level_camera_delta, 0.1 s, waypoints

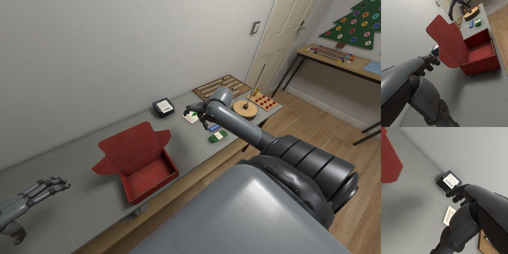R 30 502 440, -1 100 0, -70 0 71, 96, tips 17 -24 116, 30 118 116, 6 119 118, -19 119 114. L -468 495 47, 9 98 18, -42 20 -88, 96, tips 17 37 107, 32 -130 106, 6 -131 107, -20 -130 104. Base. Head -37 52. Camera 1469, 0 78 62, 100 0 0

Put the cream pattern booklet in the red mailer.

R500513553t500500499i500500500m500500500r500500499 Lt500501500i500500500m500500500r500500500 B500500500 E502500
